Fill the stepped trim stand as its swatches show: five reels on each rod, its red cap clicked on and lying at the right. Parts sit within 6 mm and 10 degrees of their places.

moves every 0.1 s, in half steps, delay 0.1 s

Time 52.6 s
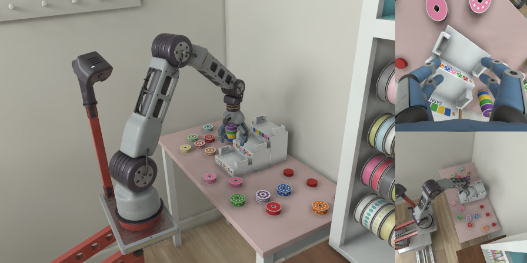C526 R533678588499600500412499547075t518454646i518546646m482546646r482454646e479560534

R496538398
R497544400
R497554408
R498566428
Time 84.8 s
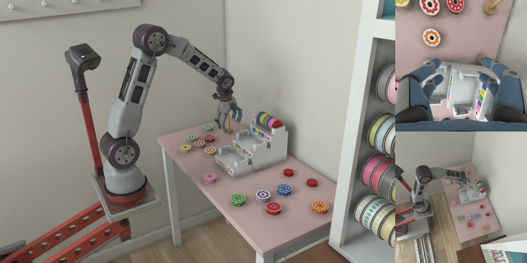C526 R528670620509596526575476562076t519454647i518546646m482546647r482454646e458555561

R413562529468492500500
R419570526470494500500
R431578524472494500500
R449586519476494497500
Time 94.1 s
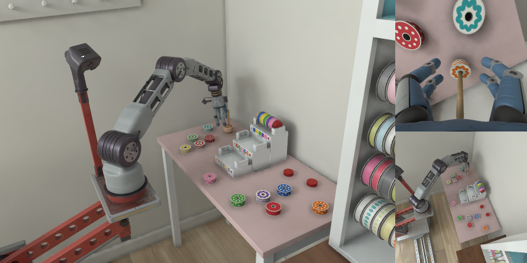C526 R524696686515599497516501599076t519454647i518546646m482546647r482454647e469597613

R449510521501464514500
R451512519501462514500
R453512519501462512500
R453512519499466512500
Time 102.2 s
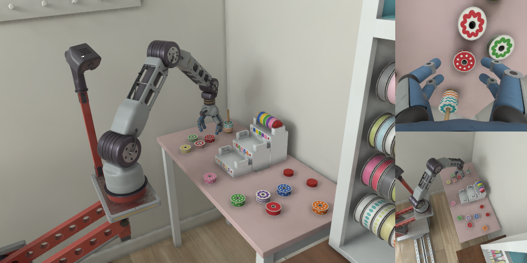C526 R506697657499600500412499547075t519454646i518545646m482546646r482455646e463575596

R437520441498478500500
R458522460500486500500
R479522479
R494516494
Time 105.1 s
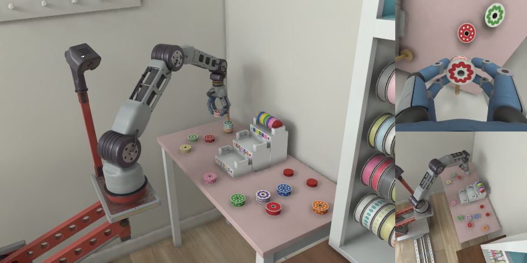C526 R522675672498600499421499562039t518472645i518527645m482527646r482472646e468581600

R559472555502514498500
R542488538
R523506521500504500500
R509508510
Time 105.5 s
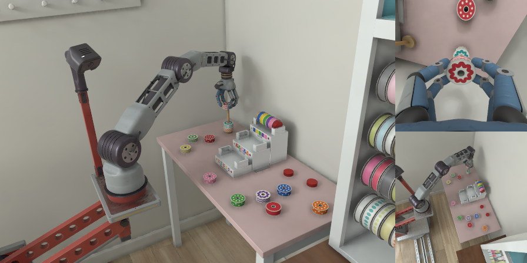C526 R533671683499600499427500568039t518472645i518527645m482527646r482472646e477598608

hold
hold
hold
R498506500
R498510500498500502500
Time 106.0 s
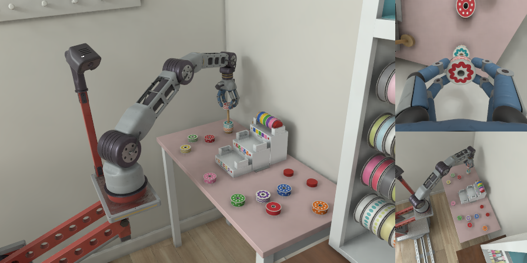C526 R534672683499600499427500569039t518472645i518527645m482527646r482472646e477599609

R500512500
R500516500498500500500
R500518500
R500524500
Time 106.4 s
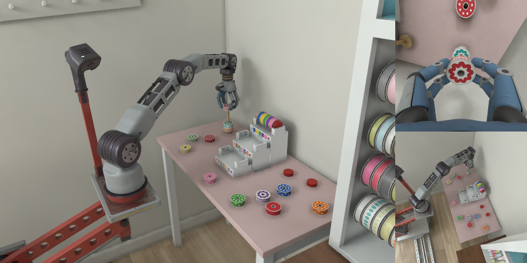C526 R534674683498600498427500569039t518472645i518527645m482527646r482472646e477601609

R500538500
R500554500
R500566500
R500564500
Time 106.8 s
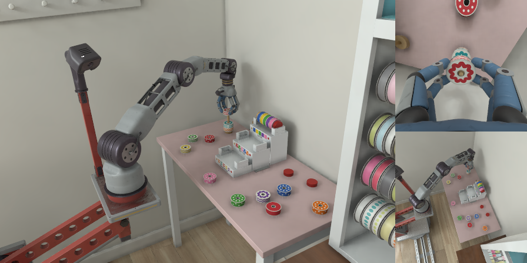C526 R533682683498600498427500569039t518472645i518527645m482527646r482472646e478602610

R500552500
R500532500
R500514500
R500504500
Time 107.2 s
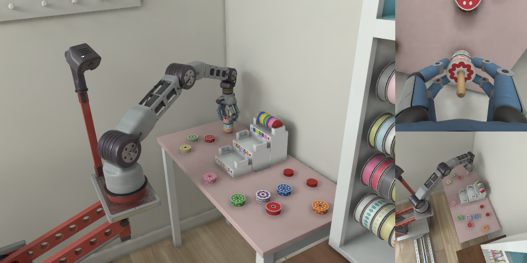C526 R533693683498600498427500569039t518472645i518527645m482527646r482472646e479606612

hold
hold
R500502500t500509498i500487497m500487497r500514497
Rt500503499i500496499m500496499r500505499
Rt500499500i500501500m500501500r500499500
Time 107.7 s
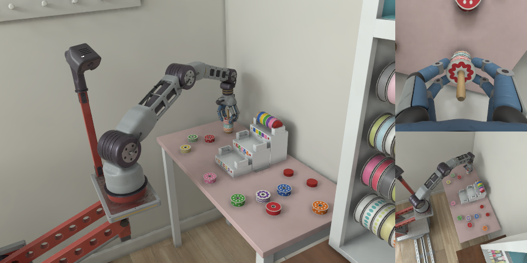C526 R533694683498600498427500569039t519472646i518527646m482528646r482472646e479606612

hold
Rt500499500r500499500
R500498500t500499500i500501500m500501500
R500484500t500497500i500503500m500502500r500498500
R498468500t500492500i500508500m500508500r500493500
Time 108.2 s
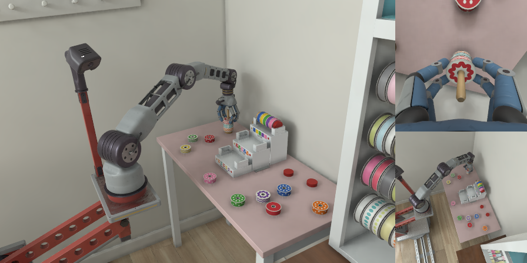C526 R533694683498600498427500569043t519470646i518529646m482530646r482470646e479606612

R492460494t500489500i500512500m500512500r500488500
R481466487t500488501i500513501m500513501r500487501
R460482468500504500500t500491501i500510501m500510501r500490501
R437500449500510500500r500494500
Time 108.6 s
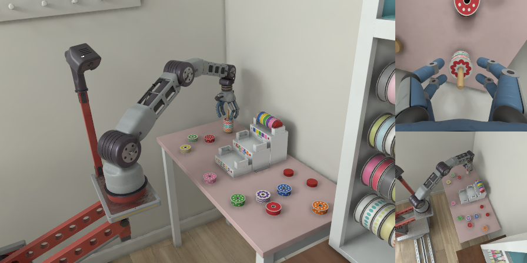C526 R532687682498600498427500569064t519460646i518540646m482540646r482460646e477601610

R424510436500514500500i500503500
R420516434500516500500
R420518434500518500500
R418518434500520500500
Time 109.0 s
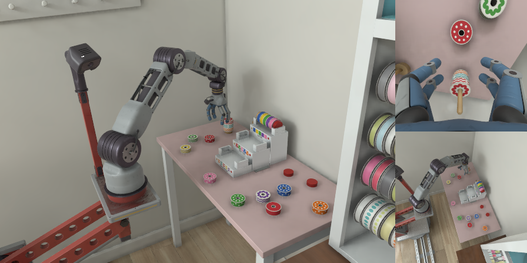C526 R517688670499600499434500575075t519455647i518546647m482545647r482454646e468583602

R418518434500520500500
R420518434500520502500
R420520434500520502500
R420520434500520500500
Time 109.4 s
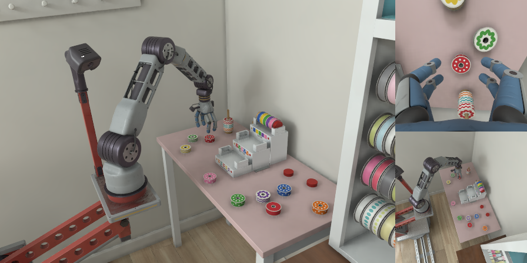C526 R500692656499600499445500584075t519455647i518546647m482545647r482454646e459571594

R418520434500518500500
R422522436500518500500
R427526442498516500500
R437530449498512500500
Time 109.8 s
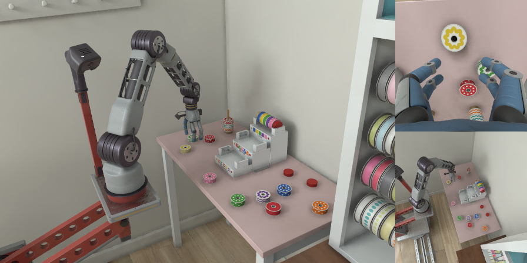C526 R484696642499600500457500590075t519455647i518546647m482545647r482454646e451563587

R458530466
R481526483500502502500
hold
R498504498
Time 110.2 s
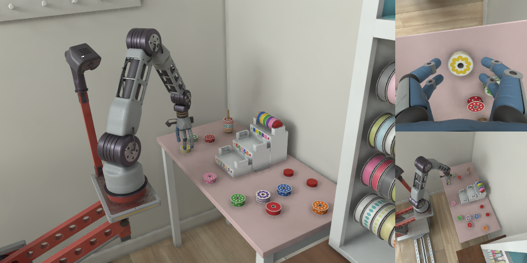C526 R474702635499600499462500593075t519455647i518546647m482545647r482454646e448562586

R500500500500500500500
hold
R500504500t500502500i500498500m500499500r500502500
R500518500t500505500i500495500m500495500r500506500
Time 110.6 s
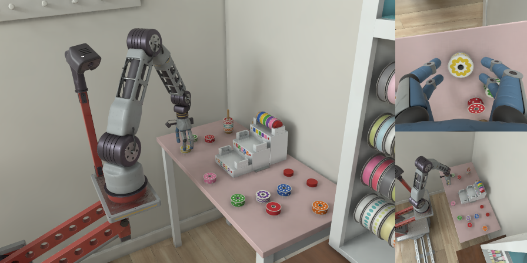C526 R474702634499600499463500593075t519455647i518546647m482545647r482454646e448562586

R500530500t500508500i500491500m500492500r500509500
R500530500t500510500i500489500m500489500r500511500
R500520500t500511500i500488500m500488500r500511500
R500512500t500512500i500488500m500488500r500512500
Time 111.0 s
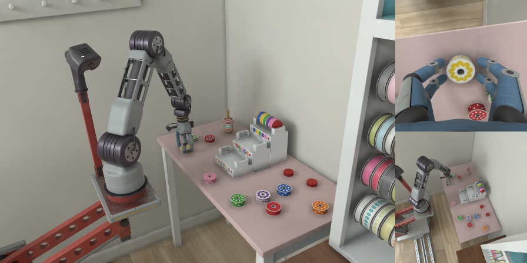C526 R474708634499600499463500593054t519465647i518535647m482535647r482465646e450565590

Rt500501500i500498500m500498500r500502500
R500500500t500505499i500493499m500492499r500508499
R500496500t500509497i500486496m500485496r500514497
R502482500t500515496i500479494m500479494r500521494
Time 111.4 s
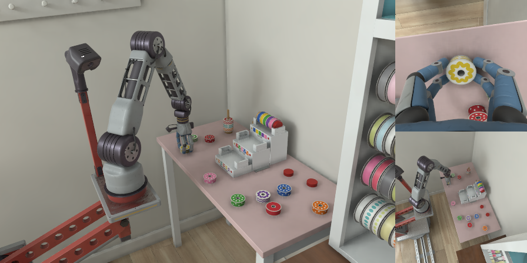C526 R474709634499600499463500593043t519470647i518530646m482530647r482470646e450565590

R504462502
R515438513500504500500i500482495
R527424525500510500500
R546424540500514500500
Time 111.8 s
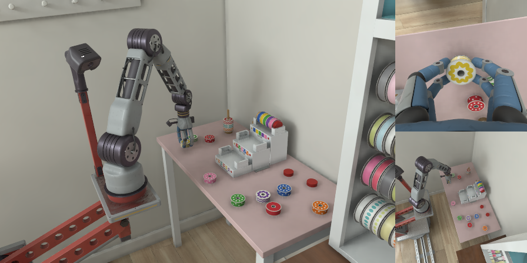C526 R476699636499600500464500593039t519473646i518528646m482527646r482472646e448562586

R561436551500514500500
R569450558500514500500
R573456560500516500500
R575460562500518500500
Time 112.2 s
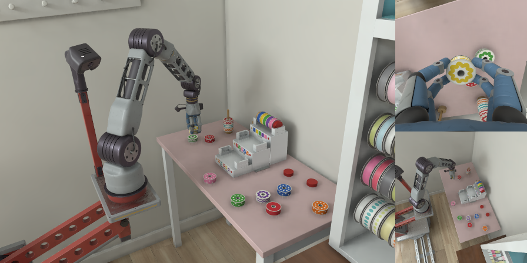C526 R489686647499600500474500597039t519473646i518528646m482527646r482472646e450562585

R575462562500518498500
R575464562500518498500
R576466564500518500500
R576468564500516500500
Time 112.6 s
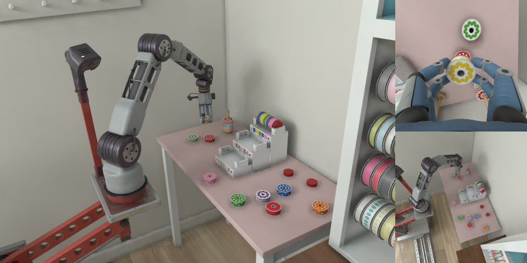C526 R507677662499600499489501599039t519473646i518528646m482527646r482472646e460571593

R578470564500516500500
R580472564502516498500
R580476564502514498500
R573480560500512500500
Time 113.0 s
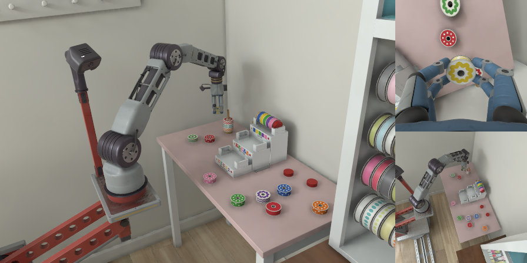C526 R523671675499600499500501600039t519473646i518528646m482527646r482472646e469584602

R567490552500510500500
R546502536502506498500
R525510521502504498500
R509508510
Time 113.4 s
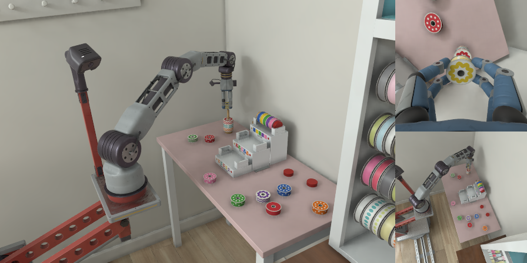C526 R533671683499600499505501600039t519473646i518528646m482527646r482472646e476598609

hold
hold
R500500500
hold
R500506500
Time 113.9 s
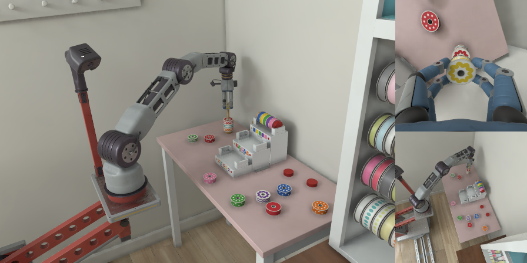C526 R533672683499600500506500600039t519473646i518528646m482527646r482472646e477599609

R500510500
R500514500
R500514500
R500516500
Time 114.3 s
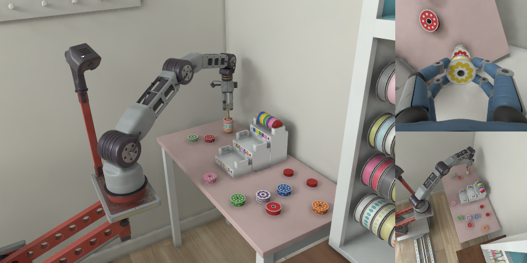C526 R533674683499600500506500600039t519473646i518528646m482527646r482472646e477599609

R500518500
R500526500
R500536500
R500546500
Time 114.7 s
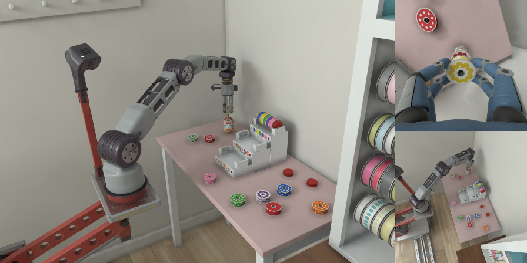C526 R533679683499600500506500600039t519473646i518528646m482527646r482472646e477600609

R500548500
R500538500
R500524500
hold
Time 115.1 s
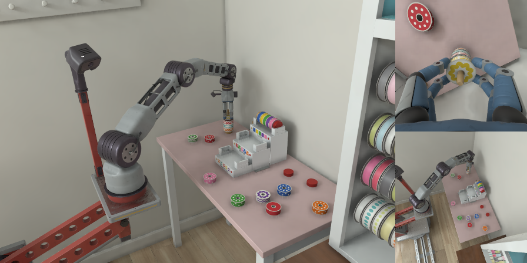C526 R533687683499600499506501600039t519473646i518528646m482527646r482472646e478602610

R500502500
Rt499511497i501482495m501483495r501519495
hold
Rt499508498i501487497m501487497r501514497
R500502500t500503499i500495499m500496499r500505499
Rt501500500i500501500m500501500r500499500
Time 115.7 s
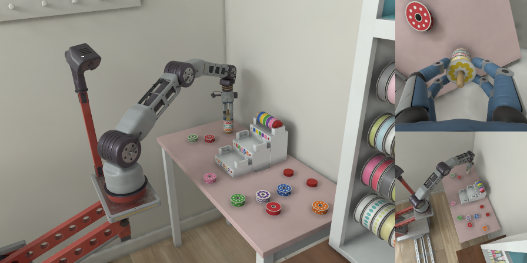C526 R533688683499600500506500600039t519472646i518528646m482528646r482471646e478603610

Rt500499500
hold
Rt500499500i500501500m500501500r500499500
R500496500t500497500i500502500m500502500r500497500
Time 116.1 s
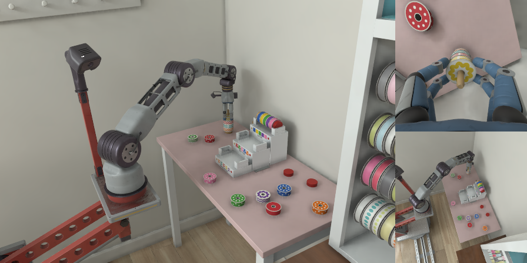C526 R533688683499600500506500600043t519471646i518530646m482529646r482470646e478603610

R500480500t500493500i500507500m500507500r500493500
R500458498t499489500i500510500m500511500r500490500
R501436486t499488500i500512500m500512500r500488500
R504426470500502500500t499490500i500511500m500511500r500489500
